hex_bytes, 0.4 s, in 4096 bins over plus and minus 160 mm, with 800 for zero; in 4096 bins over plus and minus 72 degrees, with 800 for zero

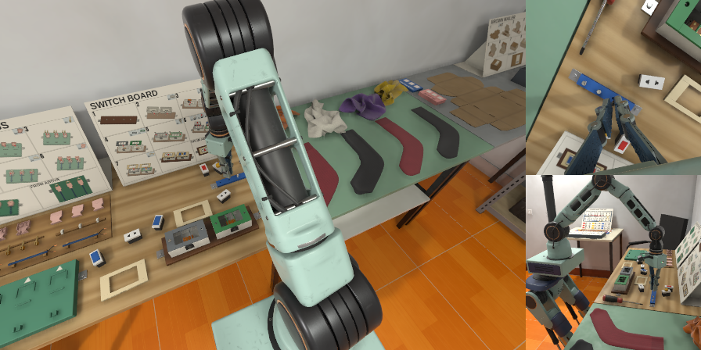R -125 631 561, 0 100 1, -33 1 -94, 8. Base. Camera 687, 0 76 65, 100 0 0

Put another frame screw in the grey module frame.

82FA4F5E37F77F7405FFF800800800
